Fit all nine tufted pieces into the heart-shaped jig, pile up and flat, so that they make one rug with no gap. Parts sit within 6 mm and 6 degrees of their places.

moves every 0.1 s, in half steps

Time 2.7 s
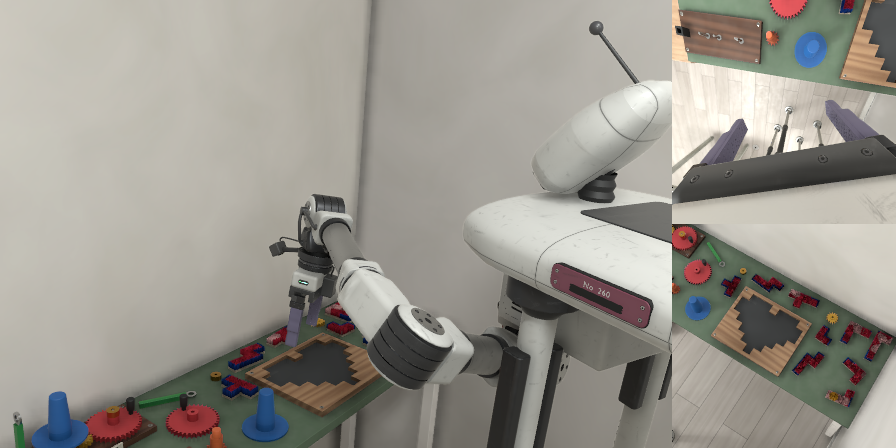C516 R493633519486599492526511596110e532595441

hold
B504499500
B513495500
B527490500
B541485500
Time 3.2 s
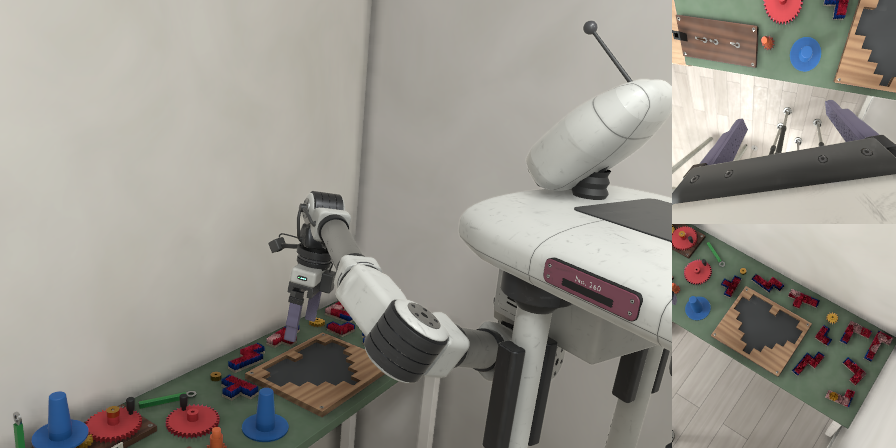C516 R492632525486599493526511596110e531595446

B551481500
B558478500
B561477501
B560477501
B555479500
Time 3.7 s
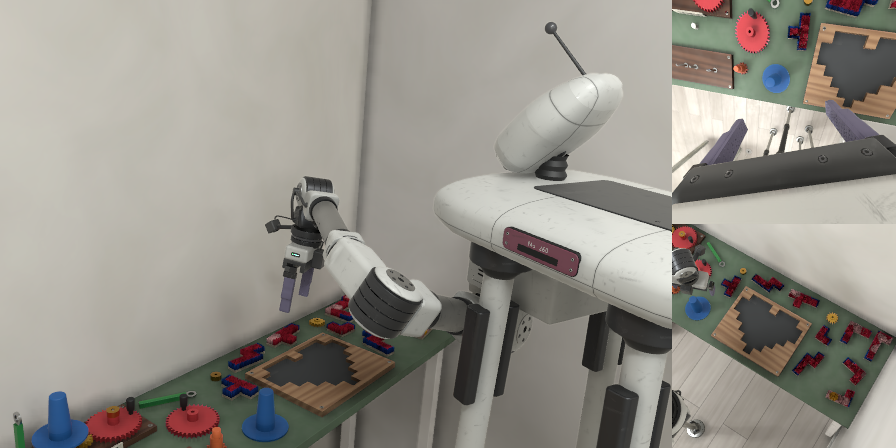C516 R487633557486599492526511596110e527595476

B548482500
B537487500
B524491500
B510496500
hold
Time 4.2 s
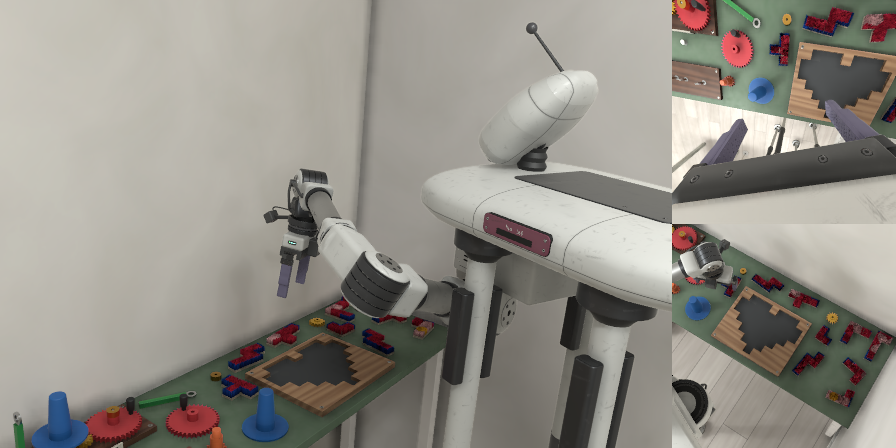C516 R485633572486599492526511596110e524595494

hold
hold
hold
hold
hold
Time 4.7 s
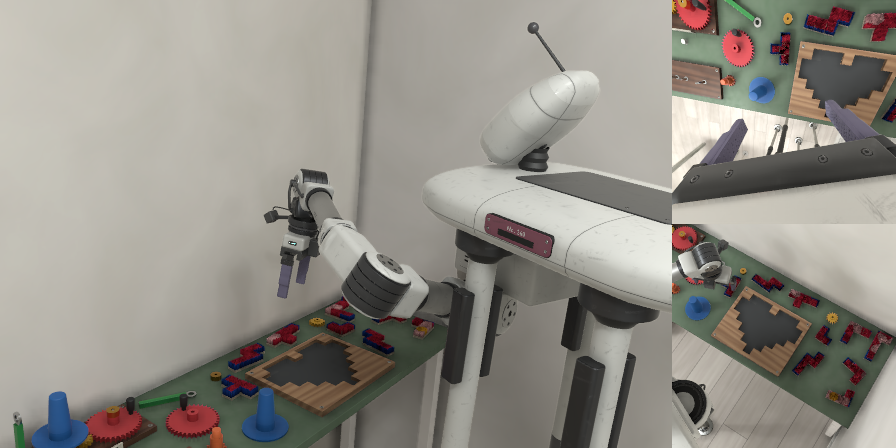C516 R485633571486599492526511596110e524595493

R503502505512500498500
R505508513523502497464
R511518535521506501500
R519530558510510506500
R528544585504512512500
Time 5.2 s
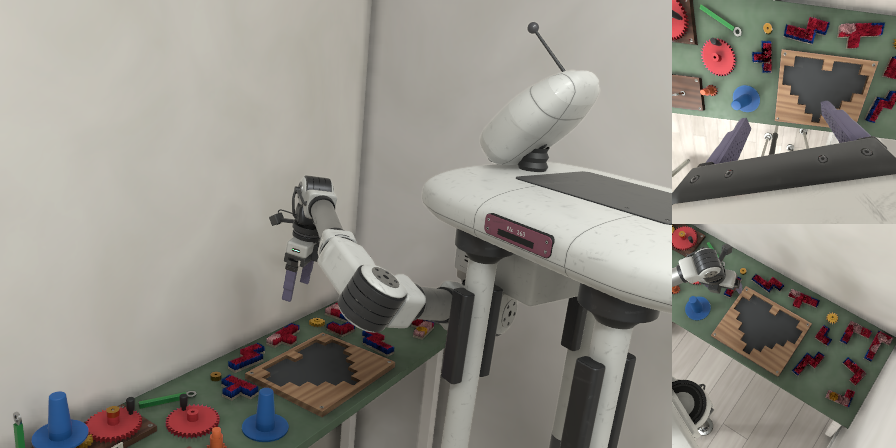C516 R488637580485599505531500595092e523601492

R536556599505514513500
R538562607506516515500
R539562608507516517500
R539562608508516516500
R539564608508516516500
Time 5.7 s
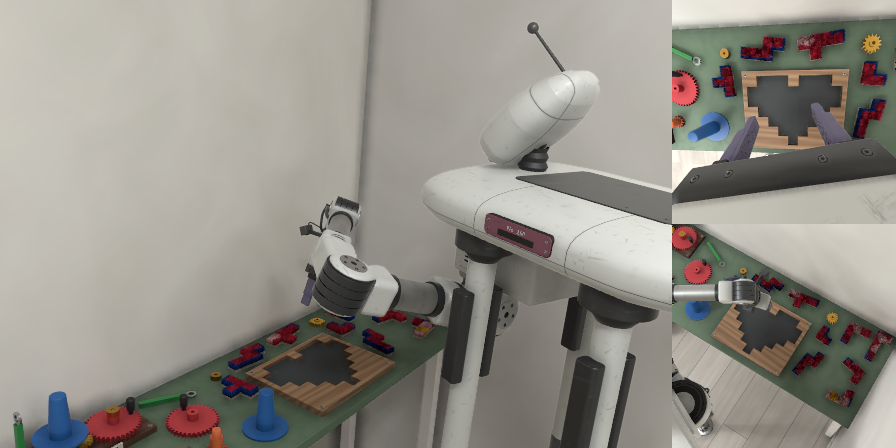C516 R498653607473595513543500590074e511602507

R539564608508514516500
R539564608510516515500e455520596
R537562609509516513500e458528601
R536564608509516513500
R537564609510516515500
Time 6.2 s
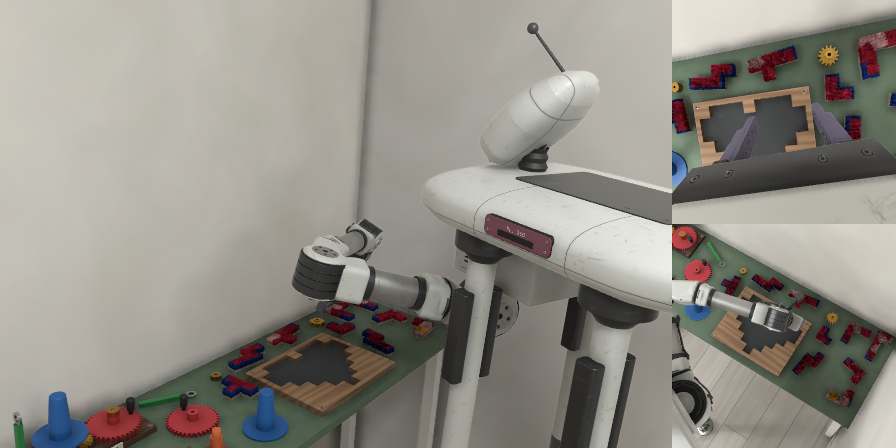C516 R507669634463590524555500583074e501607533

R538564607510516515500
R538562607512514514500
R535562601511514512500
R528560585510512511500
R519554562506510508500
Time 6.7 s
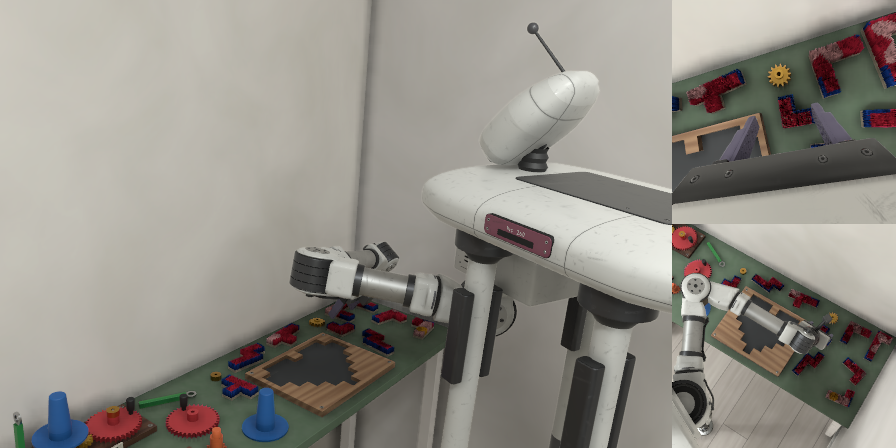C516 R517685659458583536565500576074e498616559

R510542536
R504530516502502504500
R500518504
R498508501
hold
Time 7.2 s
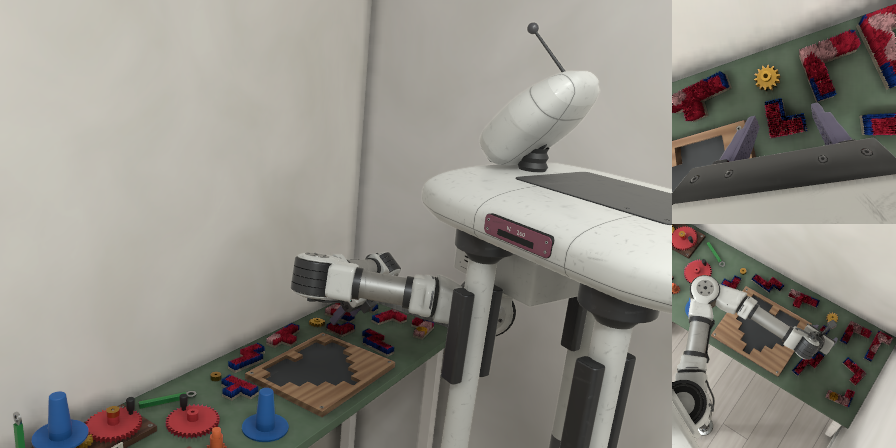C516 R517691662457582538566501575074e498621565

hold
hold
R500500500
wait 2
R502506499502498499500
R502512499
R501520497500498500500
R501524497
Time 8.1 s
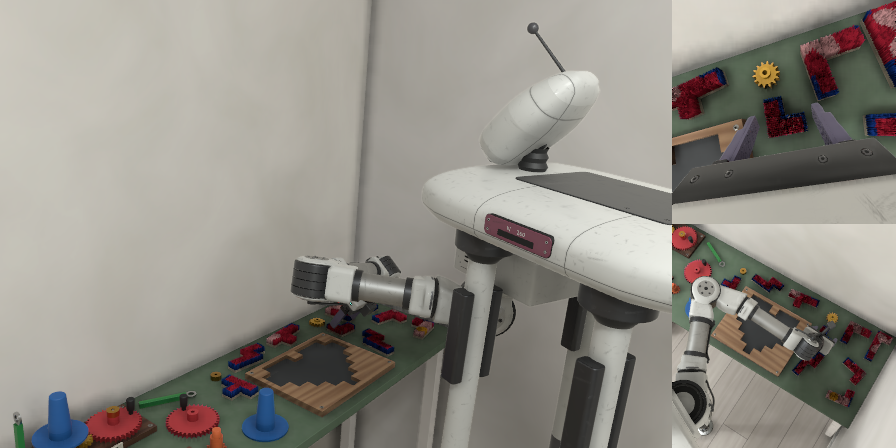C516 R517693662456582538565500576074e498623565

R502526499
R503524501
R500518500
R500510500
hold
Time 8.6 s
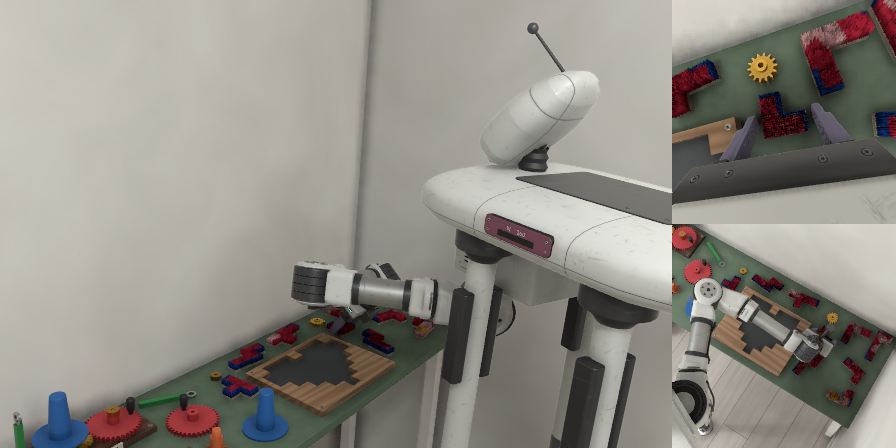C516 R518698662456582538565500576074e498626566

hold
R500500500500500500483
hold
hold
R500502500
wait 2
R500502500500500500496
hold
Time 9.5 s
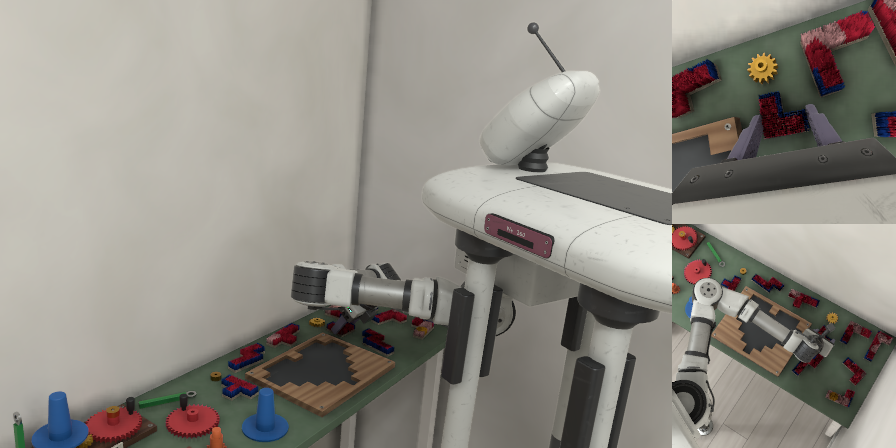C516 R518698662456582538565500576060e498626566

hold
R500496500
R500486500
R500466500
R499448498500504500500
R496446488500514500500
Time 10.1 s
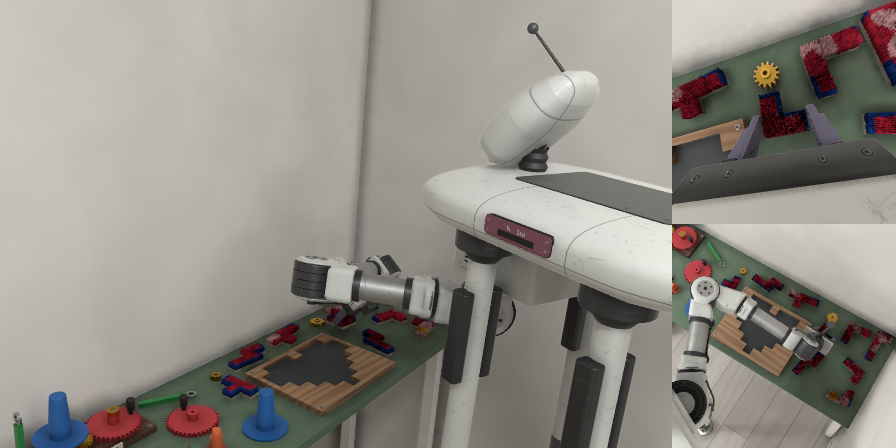C516 R518690661457582539567500574060e498622564

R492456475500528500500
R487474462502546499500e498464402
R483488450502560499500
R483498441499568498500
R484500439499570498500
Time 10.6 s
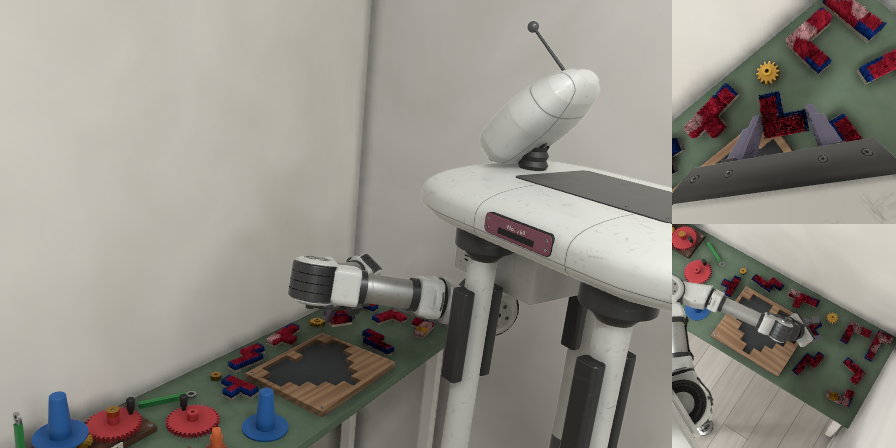C516 R514686650479582553593500537060e498614540

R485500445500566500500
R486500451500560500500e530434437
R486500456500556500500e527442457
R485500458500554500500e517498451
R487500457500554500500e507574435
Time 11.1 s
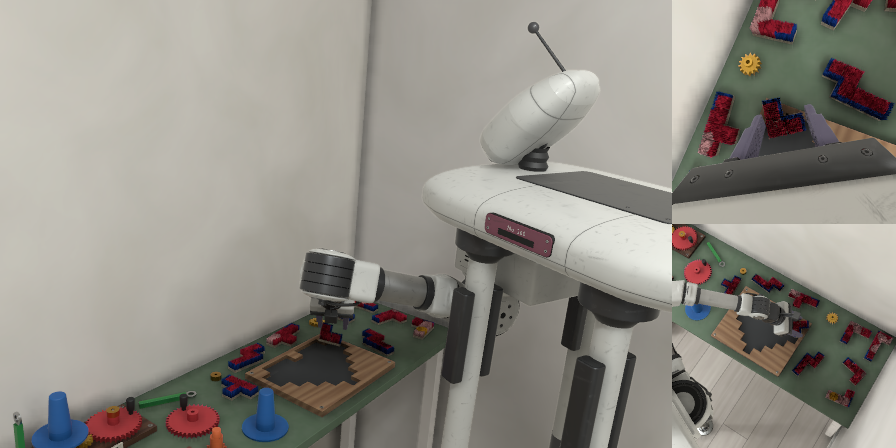C516 R510686637507582557599500487056e504603522

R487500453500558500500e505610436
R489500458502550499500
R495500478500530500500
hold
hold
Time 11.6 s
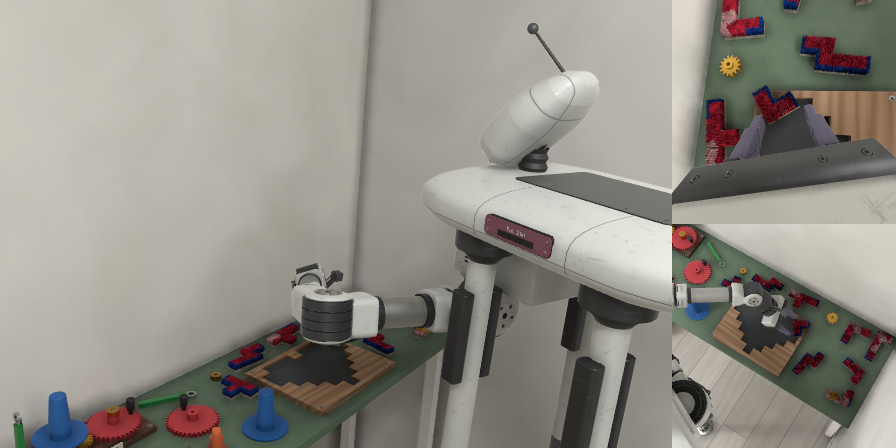C516 R508686631523582552592500460056e505620513

hold
hold
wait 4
R499498503500496500500
R500496509500490500518
R501494520501478502500
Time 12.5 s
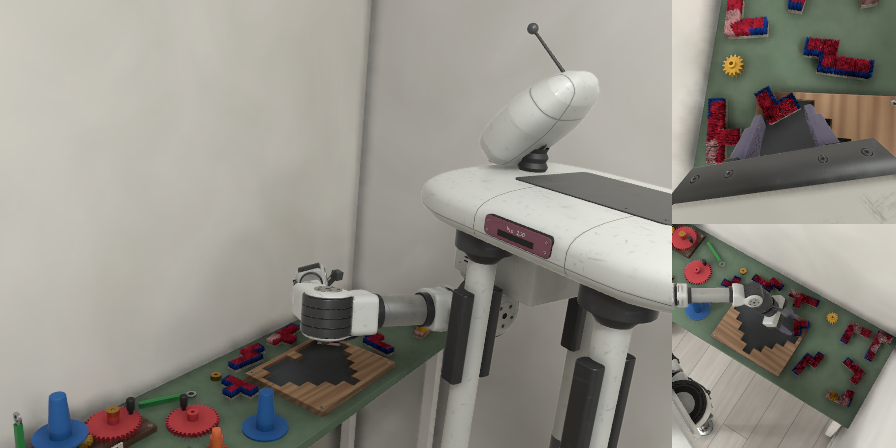C516 R508685632520582553594500465056e505618513

R501494529501466502500
R501498533500462500500
R501502529500466500500
R501506520500476500500
R502506508502488499500
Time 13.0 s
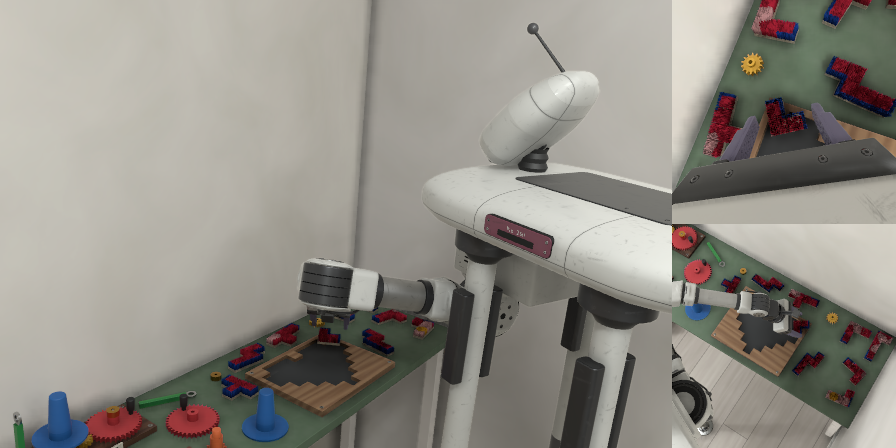C516 R509686639505582557600500491074e504607520

R499504503
hold
R500502500
hold
hold
hold
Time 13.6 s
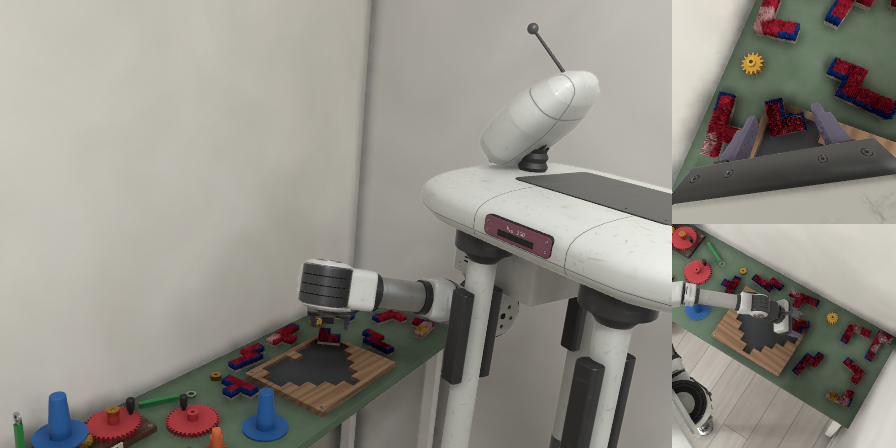C516 R509686639505582557600500491074e504608520

R500506500
R500512500498498501500
R500522500
R500528500
R500530500
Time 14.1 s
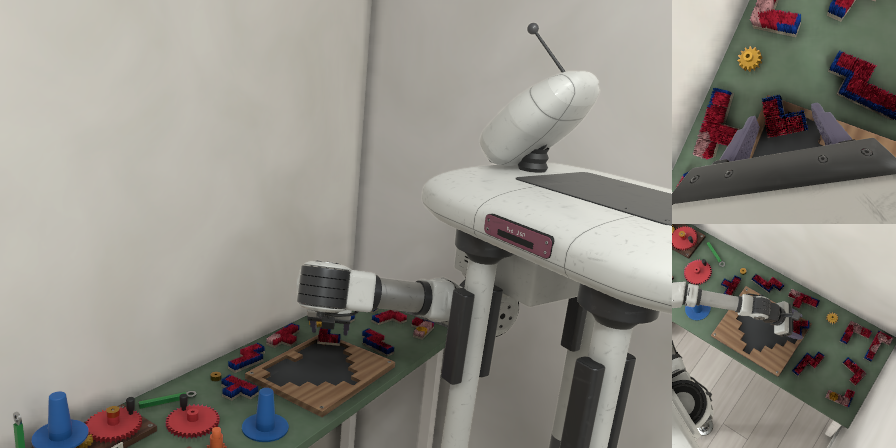C516 R509691639504582557600500492074e503609522

R500528500
R500518500
R500512500
hold
hold
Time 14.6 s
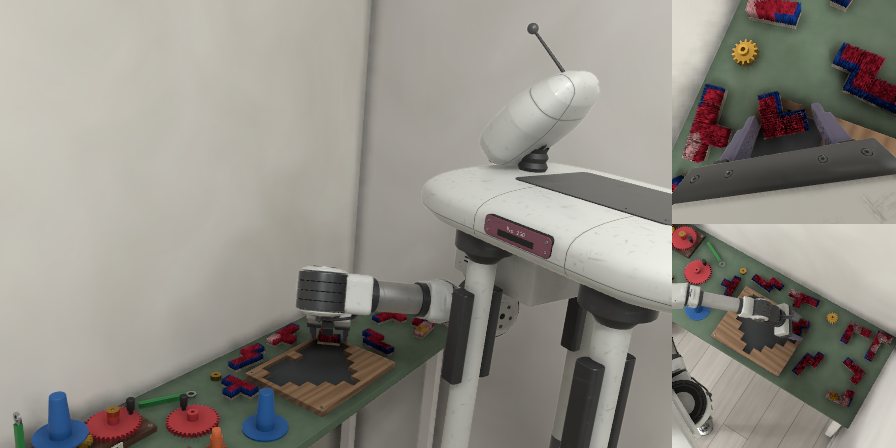C516 R509694639504582557600500492074e502612522

hold
R500500500500500500483
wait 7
R500500500500500500496
hold
hold
R500496500
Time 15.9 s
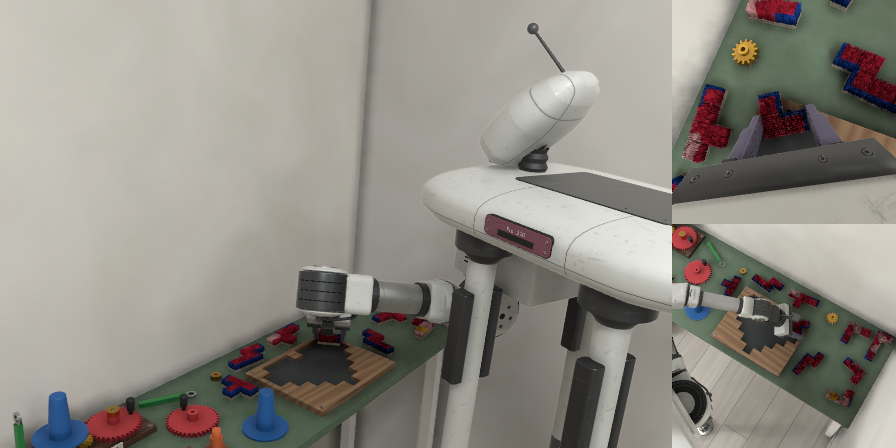C516 R509694639504582557600500492060e502612522

R500488500
R500472500
R499460498500502500500
R498458492502508499500
R496466484499518498500
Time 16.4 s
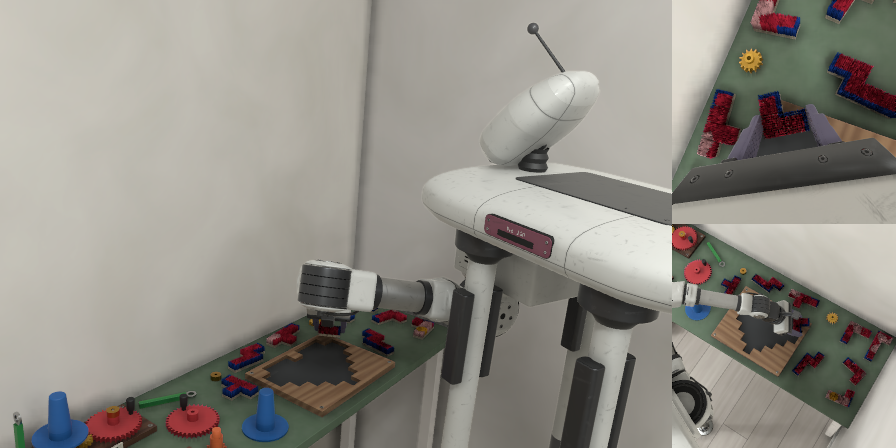C516 R509687638506582557599500490060e504608520

R491478471500534500500
R489492458500550500500
R486498447502562499500
R486500442500570500500
R486500442500572500500
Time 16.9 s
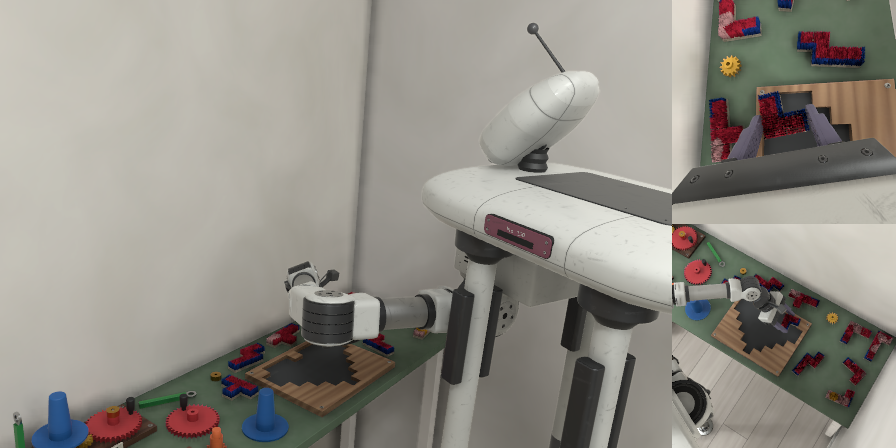C516 R506685627529582549586500449060e506621511

R487500441500572500500
R486502439500572500500
R485502440498572501500
R485502440498570501500
R485502440498570501500
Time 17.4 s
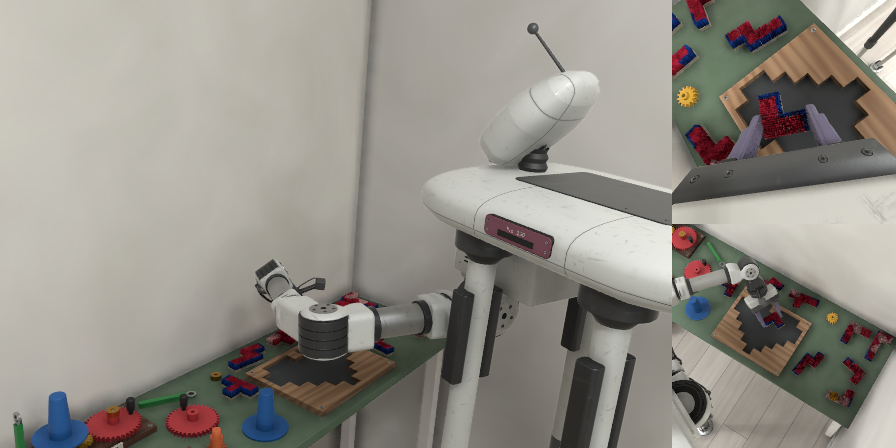C516 R502684612553582523540500408060e504628515

R485502440499572503500
R485502440499572503500
R485502440499570503500
R483502441498570501500
R485502440498570501500e492434529
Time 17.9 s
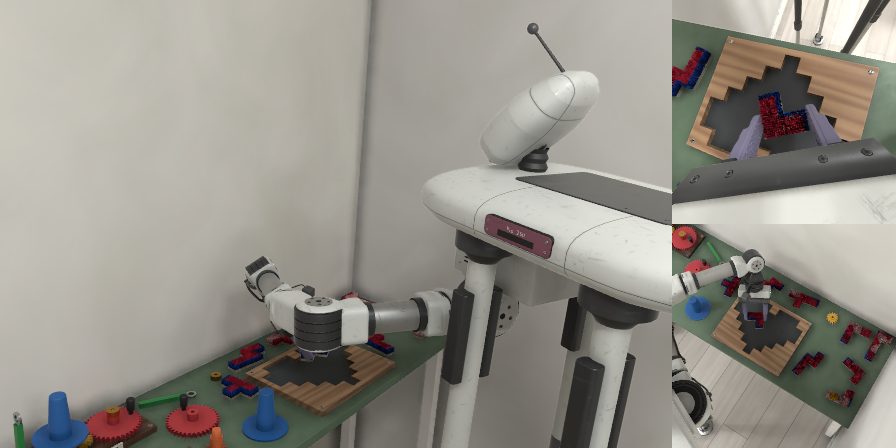C516 R498685597556582488480500402060e501628522

R485502445500566500500e497416524
R487506453501554502500e499440516
R491516466500542500500e500474509
R496524479498524501500e499478512
R497528490498510501500e498490510
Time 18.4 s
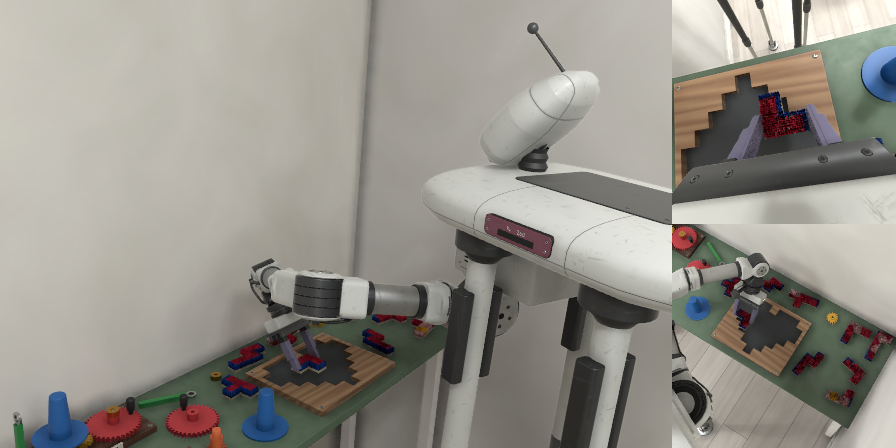C516 R496687586546582466441499419060e501615526

R499528498
R500522500
R500514500
R500506500
hold
